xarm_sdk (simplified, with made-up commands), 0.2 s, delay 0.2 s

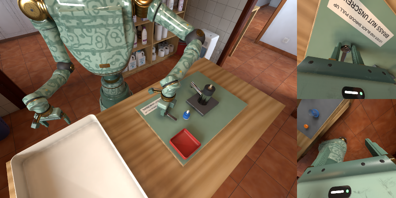R 362 -307 787, 0 0 -100, 0 -100 0, 110. L 433 304 884, 0 0 -100, -74 67 0, 33. Base. Camera 828 131 1505, -62 12 -78, 17 99 3
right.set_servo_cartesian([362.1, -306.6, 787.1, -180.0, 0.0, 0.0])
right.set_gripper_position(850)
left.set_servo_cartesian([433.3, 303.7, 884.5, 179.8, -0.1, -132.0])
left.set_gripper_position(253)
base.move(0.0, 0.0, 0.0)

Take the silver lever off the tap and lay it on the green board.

right.set_servo_cartesian([362.2, -306.5, 787.0, -180.0, 0.0, 0.0])
left.set_servo_cartesian([434.0, 303.9, 884.8, 179.8, -0.1, -132.0])
left.set_gripper_position(361)
base.move(-0.1, 0.0, 0.0)
